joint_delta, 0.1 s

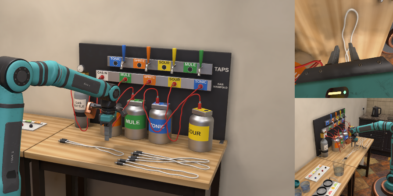R joints 34 3 108 1 69 -113, 566 -331 848, 0 2 -100, -98 19 0, 30. Camera -1212 -557 1493, 97 2 -24, 3 -100 3

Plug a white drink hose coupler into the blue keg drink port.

R499495481500524501500
